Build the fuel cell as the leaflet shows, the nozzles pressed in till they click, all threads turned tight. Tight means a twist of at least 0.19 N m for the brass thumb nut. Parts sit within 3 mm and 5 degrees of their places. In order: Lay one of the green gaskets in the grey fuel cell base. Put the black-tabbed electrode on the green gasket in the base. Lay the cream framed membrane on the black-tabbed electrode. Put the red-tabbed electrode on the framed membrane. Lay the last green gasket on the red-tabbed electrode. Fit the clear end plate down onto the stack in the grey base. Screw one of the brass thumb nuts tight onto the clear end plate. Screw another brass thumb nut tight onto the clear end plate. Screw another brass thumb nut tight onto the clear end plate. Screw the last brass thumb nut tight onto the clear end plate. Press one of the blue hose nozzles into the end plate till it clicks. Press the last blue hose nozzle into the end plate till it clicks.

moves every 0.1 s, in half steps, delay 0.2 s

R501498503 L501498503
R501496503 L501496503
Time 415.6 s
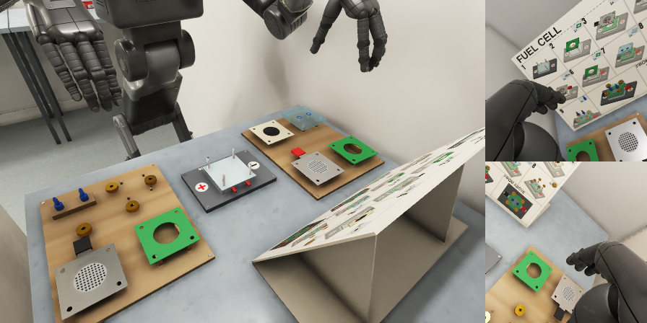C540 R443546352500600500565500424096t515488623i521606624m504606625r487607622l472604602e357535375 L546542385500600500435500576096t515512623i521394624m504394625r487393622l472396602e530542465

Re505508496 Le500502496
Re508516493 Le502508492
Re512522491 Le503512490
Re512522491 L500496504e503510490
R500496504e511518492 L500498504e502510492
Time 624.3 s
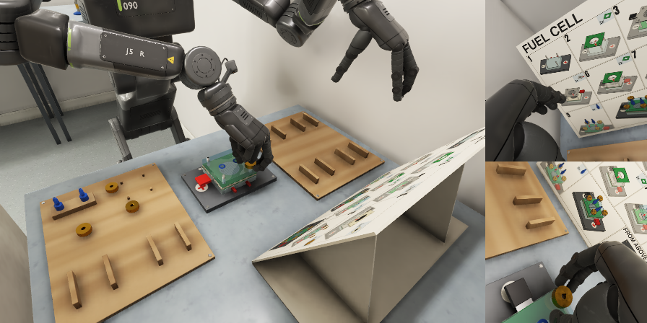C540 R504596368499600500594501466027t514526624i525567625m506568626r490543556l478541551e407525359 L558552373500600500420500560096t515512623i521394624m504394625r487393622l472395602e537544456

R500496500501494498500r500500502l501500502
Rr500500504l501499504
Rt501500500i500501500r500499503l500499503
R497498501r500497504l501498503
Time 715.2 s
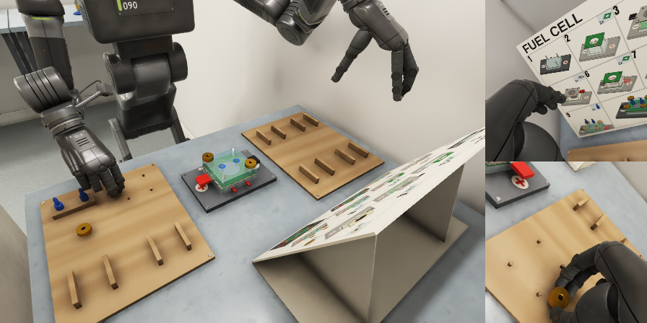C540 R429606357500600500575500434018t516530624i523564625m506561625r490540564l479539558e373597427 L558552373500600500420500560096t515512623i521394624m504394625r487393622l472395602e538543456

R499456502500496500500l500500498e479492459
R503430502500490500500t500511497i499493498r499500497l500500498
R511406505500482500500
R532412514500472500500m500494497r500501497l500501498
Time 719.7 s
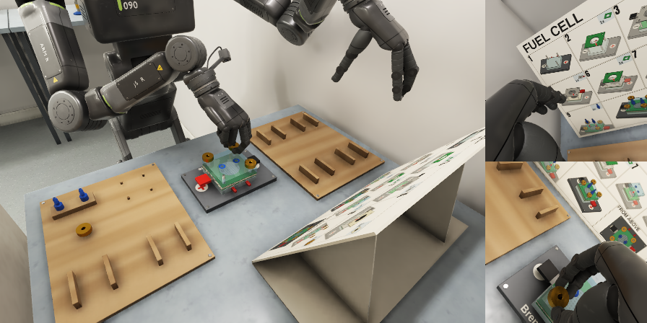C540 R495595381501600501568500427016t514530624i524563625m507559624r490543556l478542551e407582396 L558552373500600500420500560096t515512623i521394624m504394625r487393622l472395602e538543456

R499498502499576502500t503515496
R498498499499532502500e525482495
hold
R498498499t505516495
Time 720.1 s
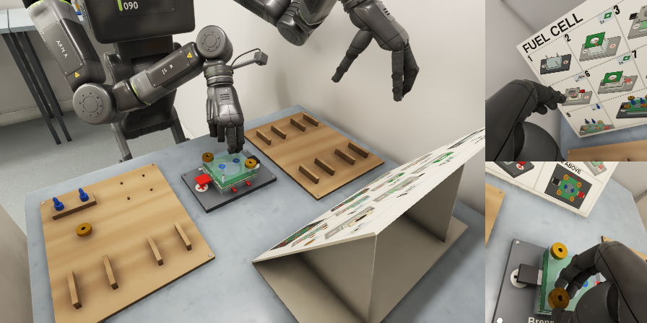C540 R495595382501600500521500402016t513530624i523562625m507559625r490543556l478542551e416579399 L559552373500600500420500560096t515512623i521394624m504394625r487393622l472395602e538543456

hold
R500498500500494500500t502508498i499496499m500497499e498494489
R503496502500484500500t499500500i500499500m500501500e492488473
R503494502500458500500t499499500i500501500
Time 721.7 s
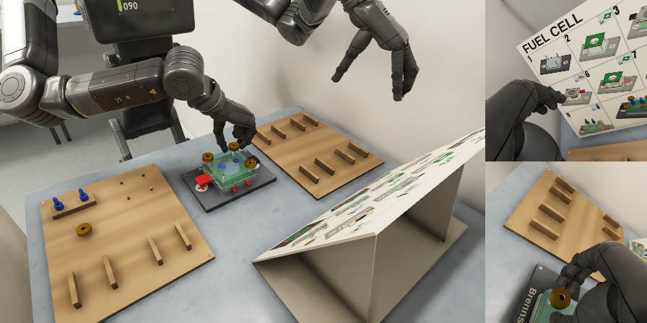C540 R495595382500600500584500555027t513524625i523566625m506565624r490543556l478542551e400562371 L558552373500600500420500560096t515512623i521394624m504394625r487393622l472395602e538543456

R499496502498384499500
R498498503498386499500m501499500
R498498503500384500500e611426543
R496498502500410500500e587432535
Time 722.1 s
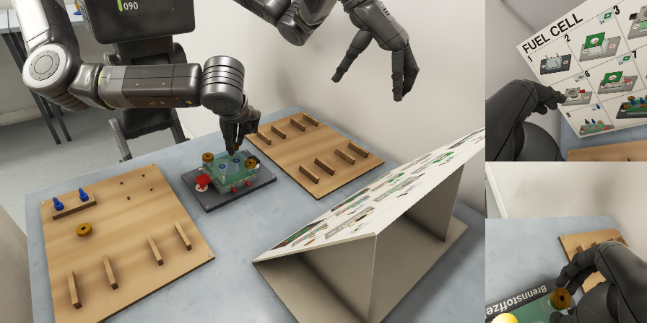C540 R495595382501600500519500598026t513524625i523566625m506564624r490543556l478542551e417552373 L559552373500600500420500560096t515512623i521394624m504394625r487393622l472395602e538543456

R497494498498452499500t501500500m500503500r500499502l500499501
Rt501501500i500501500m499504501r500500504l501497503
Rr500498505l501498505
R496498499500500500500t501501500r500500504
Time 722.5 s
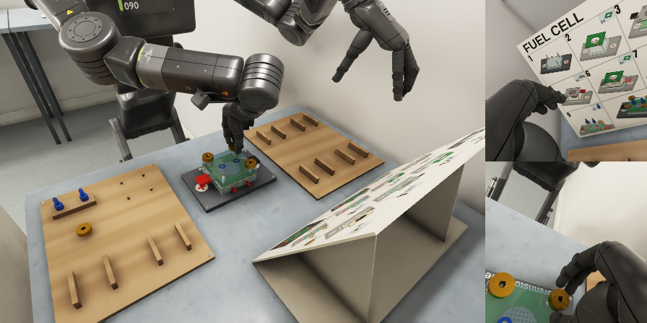C540 R496595382501600500468500595027t513524625i523566625m507565624r490543557l478541551e433541379 L559552373500600500420500560096t515512623i521394624m504394625r487393622l472395602e538543456

Ri500501500r500500502l500500502
Rr500498504l500500502
Rr500498504
Rl500500502
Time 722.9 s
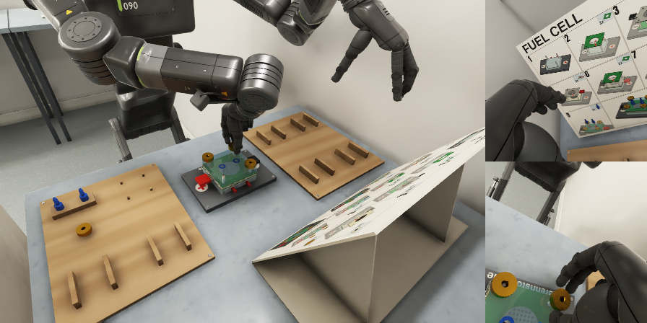C540 R495595382501600501468500595028t514525625i523568625m506567625r490542562l478539556e433541379 L558552373500600500420500560096t515512623i521394624m504394625r487393622l472395602e538543456

R494500501
Rl501500502
hold
hold
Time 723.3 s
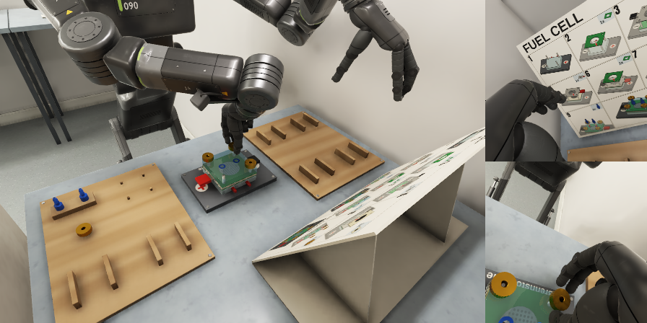C540 R495595382501600500468500595028t514525625i523568625m506567625r490540566l478539558e433541379 L559552373500600500420500560096t515512623i521394624m504394625r487393622l472395602e538543456

R497498501500502500500t501504500i500498500m500497500
R497498501500504500500t501506500i500496500m500495500e497494498
R497498501500510500500i500496500m500495500e491492492
R497496501500524500500t500500499i500496500m500495500e478498483
R496498502500558500500i500496500m500500499
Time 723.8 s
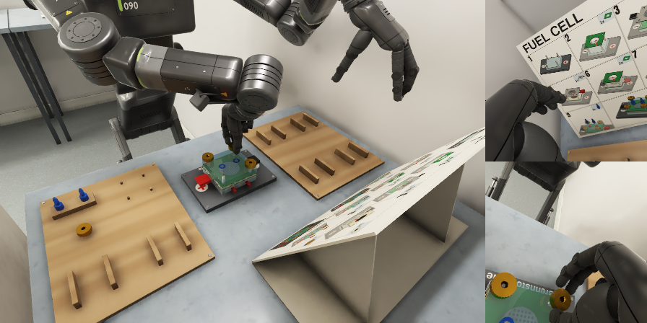C540 R495595382501600500469500595023t515528625i523566625m506565625r490540566l479539559e433541378 L559552373500600500420500560096t515512623i521394624m504394625r487393622l472395602e538543456

R496498499500594500500i500495500m500500499
R496498499501616498500t501508499i500499500m500496499e383542448
R496496499501620498500t501514497i499496498m500492498r500500497l500500498
R498496499501618498500t502518495i498493497m499489496
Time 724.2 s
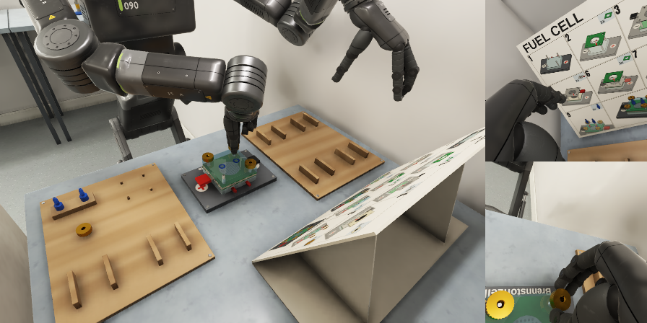C540 R495595382500600499506501600021t515527624i524562626m506564625r490540566l479539559e423544372 L559552373499600500420500560096t515512623i521394624m504394625r487393622l472395602e538543456

R498498499503612499500i498492497r500500497l501500497
R497498501501606498500r500500497
R497496501501600498500t501515496l501501498
R497498501501596498500r500500497l500500498
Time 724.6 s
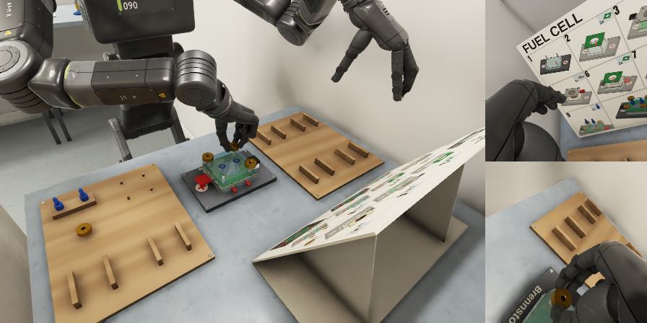C540 R495595382500600500575501566017t515531624i524563625m506563626r490540563l479539557e402550365 L558552373500600500420500560096t515512623i521394624m504394625r487393622l472395602e538543456

R498498499501598498500
R498498499500602500500r500501497l500500498
R498498499500608500500
R498498499500616500500t500514495i499491497r500501498l500501498
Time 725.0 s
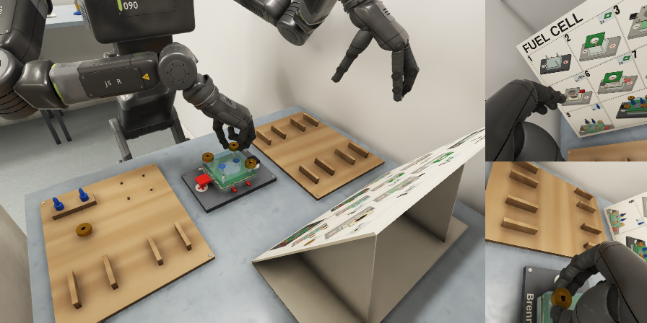C540 R495595382500600501600500503017t515531624i523563625m506563626r490540560l479540554e394553365 L559552373500600500420500560096t515512623i521394624m504394625r487393622l472395602e538543456

R497498498500622500500e572538546
R497498498500622500500t499513496i499492498m500491496r500501498l500501498
R497498498500622500500t499511497i499494498m500492497
R496498499502620501500t499510497i499495498m500493497r500501499l500501499e597510563
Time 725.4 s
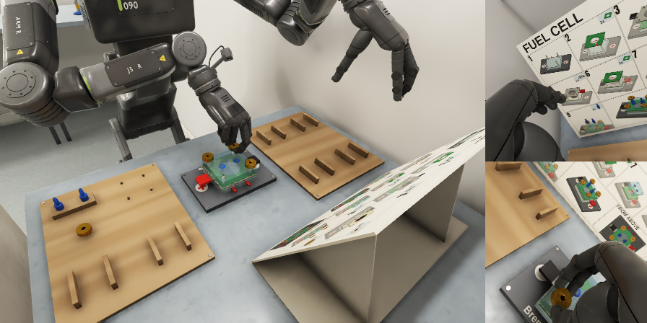C540 R495595382501600501573500432017t516531624i524563625m506563626r490541558l478541552e403561372 L559552373500600500420500560096t515512623i521394624m504394625r487393622l472395602e538543456

R496498502501598503500i499496499r499502499e585448514
R496498502499572502500t499511497e567404473
R496498499499554502500t499512497i499494499m500491497e553398468
R494498498502548501500t499511497m500492497e546418485
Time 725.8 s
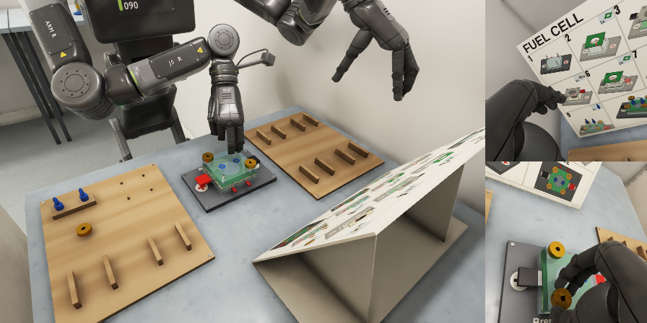C540 R496595382501600500498500400018t515530624i524563625m506563625r490543556l478542551e423556379 L559552373500600500420500560096t515512623i521394624m504394625r487393622l472395602e538543456

R494498501502548501500t500512497m500492497e540434498
R494498501502534501500t500515496i498495498m500492497
Rt500517495i498494497m500491496e512482503
hold
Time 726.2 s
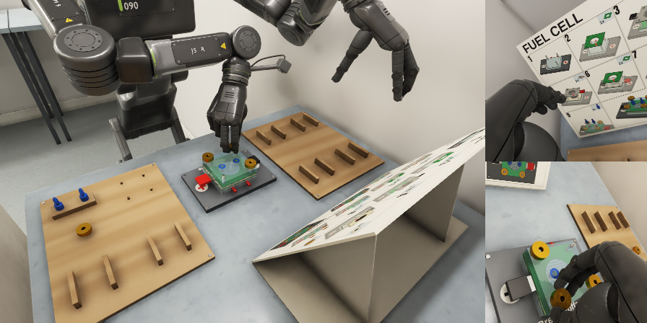C540 R495595382501600500468500405018t515530624i524562625m506562625r490543556l478542551e430544377 L559552373500600500420500560096t515512623i521394624m504394625r487393622l472395602e538543456

Ri499493498
hold
R494498501501496498500t500510497i499496499m499495498
R494498501500488500500t500502500i499499500m500499500e495488489
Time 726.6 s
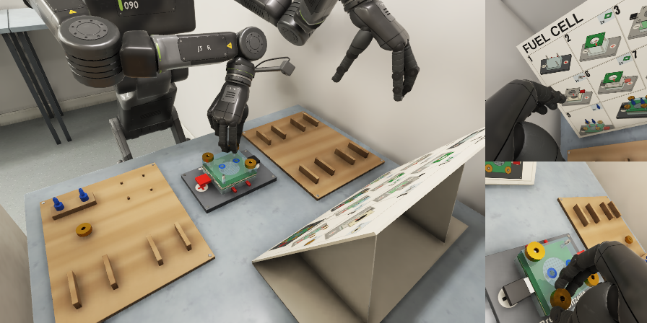C540 R495595382500600500462500408017t515530624i524562625m507562625r490543556l478542551e432542378 L559552373500600500420500560096t515512623i521394624m504394625r487393622l472395602e538543456

R494498501500466500500t500499500i500501500m500501500
R496498499500426500500t499499500i500502500m500502500
R497496501501394498500t499498500m500503500e434466444
R497496501501380498500t499498500i500503500m500503500
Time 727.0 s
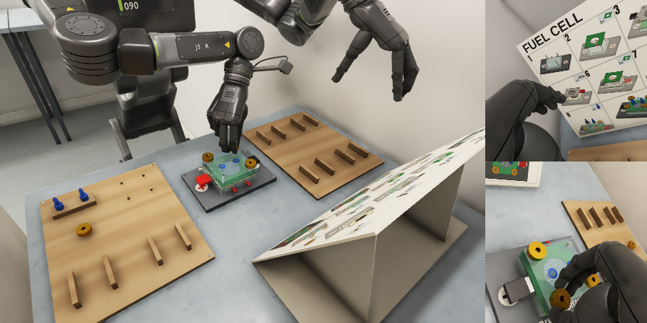C540 R495595382500600500470500404020t516528625i524563625m507563625r490543556l478542551e430540376 L559552373500600500420500560096t515512623i521394624m504394625r487393622l472395602e538543456

R498496503499376497500i500502500e414458442
R498498503498376499500m500503500r500499502l500499501
R499496504498378499500i500501500m500502500e413464458
R498496503501378498500r500498506l501498505
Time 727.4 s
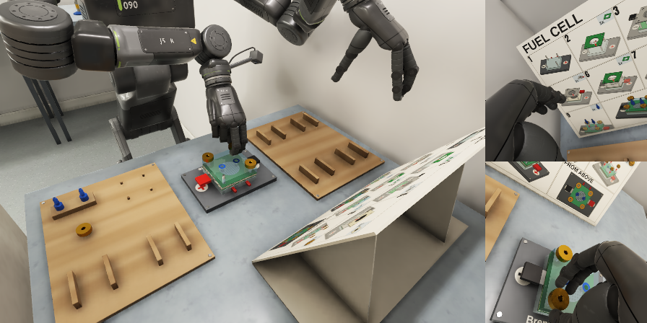C540 R495595381500600500545500411025t515526625i524566625m506566625r490543556l478542551e416532364 L558552373500600500420500560096t515512623i521394624m504394625r487393622l472395602e538543456

R498496503501386498500i500501500r500499504l501499503e445456478
R498496503501406496500
R501494503501426496500r500500502l500500502
R501494503501436498500
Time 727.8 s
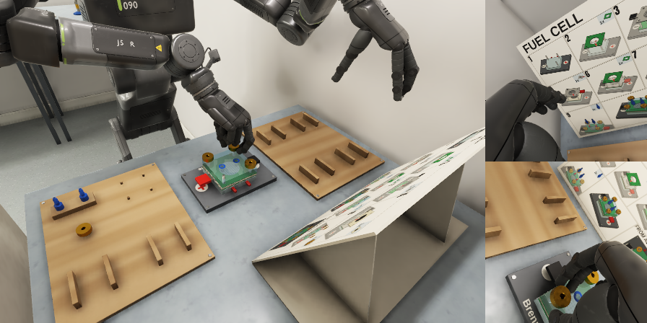C540 R494595382499600500595501470027t515526624i524567625m506568625r490541561l478540555e402525358 L558552373500600500420500560096t515512623i521394624m504394625r487393622l472395602e538543456

R501496503501440498500r500500502
R502496501499440497500r500500502l501500502
R500496500499440497500r500500502
R499496502499440497500i500501500r500500502e497562505
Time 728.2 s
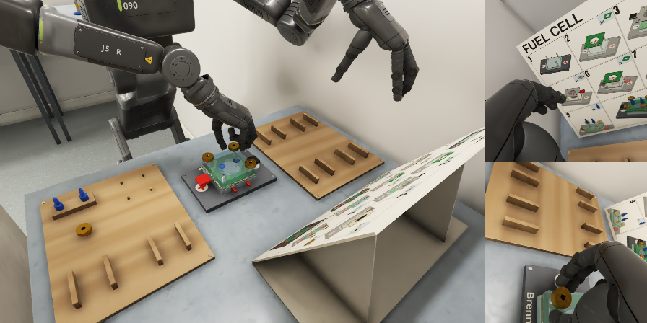C540 R495595382499600500598501517027t515526625i524567625m506568625r490541563l478540557e401518357 L558552373500600500420500560096t515512623i521394624m504394625r487393622l472395602e538543456

R496498502500436500500l500500501e504584512
R496500502500422500500r500499501l500500501e529592525
R496498502500404500500
R498500503498390499500r500499501
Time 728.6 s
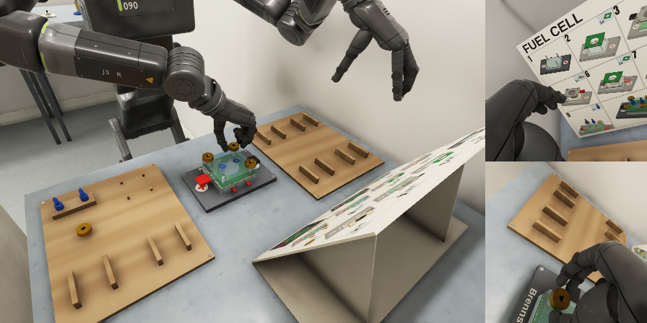C540 R495595382500600500583500556028t515526625i524568625m506568625r490541565l479540558e401528358 L558552373500600500420500560096t515512623i521394624m504394625r487393622l472395602e538543456

R499498502498382499500
R501498503498378499500
R499496502498380499500e625472572
R498496503497414501500
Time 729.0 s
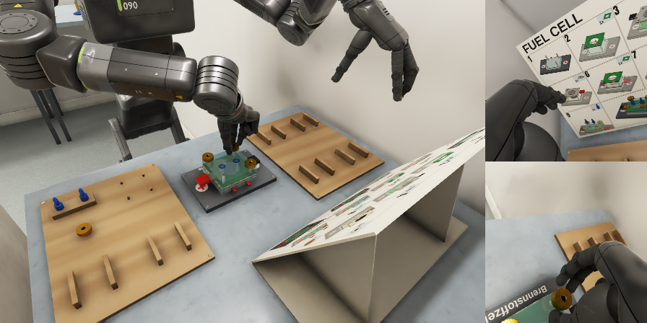C540 R495595382501600500526500596028t515526625i524568625m506568625r490540566l478540559e416537366 L558552373500600500420500560096t515512623i521394624m504394625r487393622l472395602e538543456

R497496501497460501500
hold
R493498496
hold
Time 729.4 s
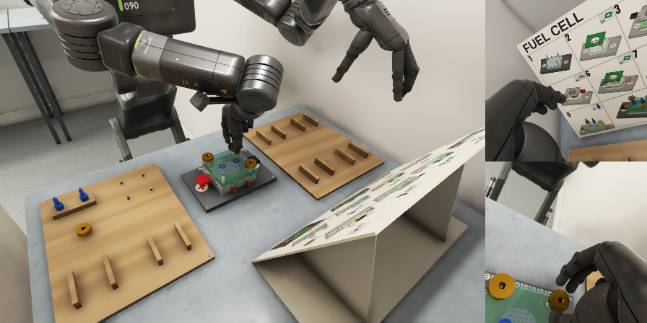C540 R495595382501600501468499595028t515525625i524568625m506568625r490540566l478540559e433533376 L559552373499600500420500560096t515512623i521394624m504394625r487393622l472395602e538543456

hold
Rt500502500i500499500m500498500
R499498502500504500500t500506500i500495500m500495500
R497498501500512500500m500495500
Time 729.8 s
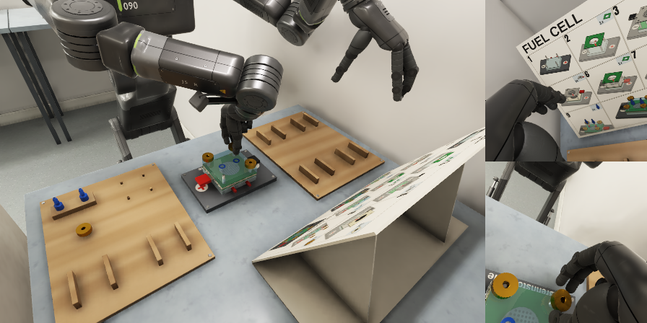C540 R495595382501600501468500595028t515525625i524568625m506568625r490540566l478540559e433533376 L558552373500600500420500560096t515512623i521394624m504394625r487393622l472395602e538543456

R496498499500524500500t500501500i500495500m500495500
R494498501500558500500i500495500m500495500
R497498501500594500500t501502499i499500500m500499499e409510441
R496498499500616500500t502510498i499498499m500497498r500500499
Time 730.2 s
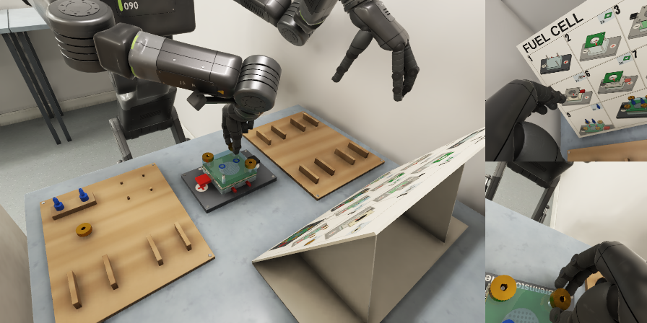C540 R495595382501600500476500597021t514528625i524564625m507564626r490540566l478540559e431534374 L559552373500600500420500560096t515512623i521394624m504394625r487393622l472395602e538543456

R496496499501620498500t502517496i499496498m499495497r500500497l501500498
R497496501501612498500t503519494i499491497m499491496e404488457
R497496501501602498500m499490496r500500497l501500497e424464466
R497496501501590498500t503516495r500500497
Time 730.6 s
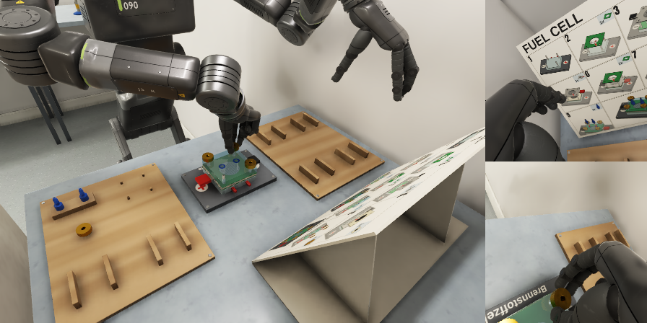C540 R495595382500600499545501590019t514530624i524564625m506564625r490540565l479540559e411536363 L558552373500600500420500560096t515512623i521394624m504394625r487393622l472395602e538543456

R499496502501580498500r500500497l500500498
R498496503501572498500r500500497l500500498
R498496503501568498500t501514496m500491497r500501497l500501498e484488494
R496496502503572499500t501511497i498493498m500493497r500501497l500501498
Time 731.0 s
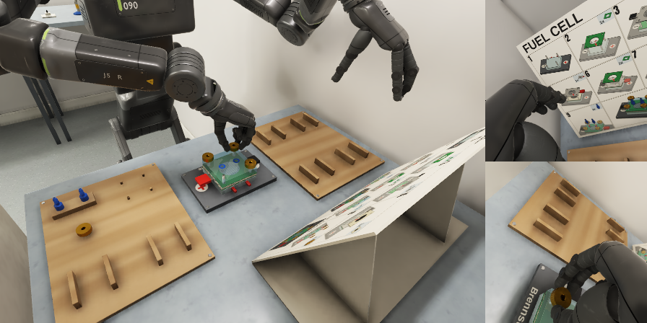C540 R495595382500600499589500545017t515531624i525563625m506563625r490540561l479540555e400528358 L558552373500600500420500560096t515512623i521394624m504394625r487393622l472395602e538543456

R496498502503576499500t501512497m500492497l500501498
R499498502500578500500t502514496i498492498m500491497r500501498l500501498
R499498502500588500500t502516495i498490497m500490496
R497498501500604500500r500501499l500501499
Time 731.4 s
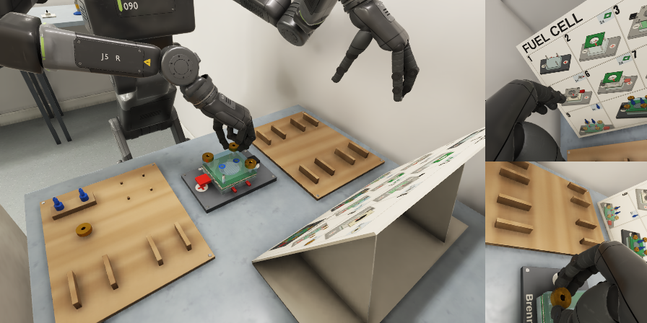C540 R495595382500600501600500498017t514531624i524564625m506563626r490541558l478541553e398528357 L559552373500600500420500560096t515512623i521394624m504394625r487393622l472395602e538543456

R497498501500618500500r500501499e568542531
R498498499502622501500t501516495
R498498499501622503500
R497498501501624503500e595536559
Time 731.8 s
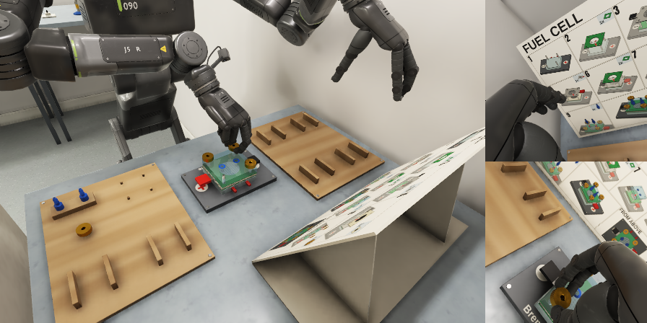C540 R495595382501600501576500435017t515531624i524563625m506563625r490542556l478542551e405536361 L558551373500600500420500560096t515512623i521394624m504394625r487393622l472395602e538543456

R497498501501622503500e593508558
R496498499501622503500t501515496i499493498m500493498r499501499e593480555
R494496501499594502500t500512497i499494498m500495498e567476540
R494496501499548502500t500514496m500494498
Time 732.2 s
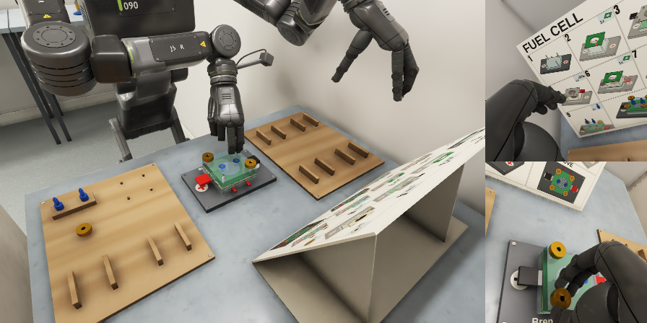C540 R495595382501600501503501400017t515530624i524563625m506562625r490542556l478542551e423542372 L559552373500600500420500560096t515512623i521394624m504394625r487393622l472395602e538543456

Rt500513496
hold
Rt501515495i499493498m500493497
R496498502500496500500t500512497i499495499m500495498
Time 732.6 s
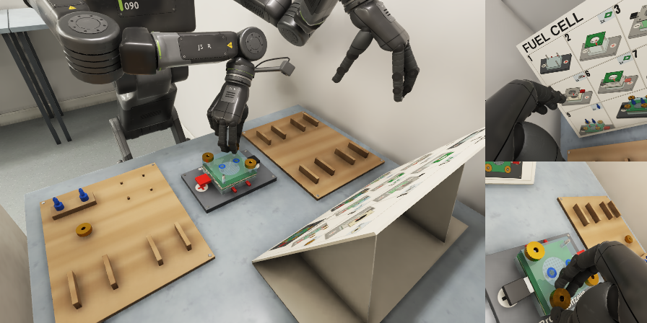C540 R495595382500600500461500408018t514530625i524563625m506562625r490543556l478542551e432540377 L559552373499600500420500560096t515512623i521394624m504394625r487393622l472395602e538543456

R497498501500488500500t500503500i500499500m500499500
R497496501501472498500t500499500i500501500m500501500e489474481
R496498499499434497500t500498500i500501500m500501500e467454459
R497498501498400499500t499498500i500502500m500502500
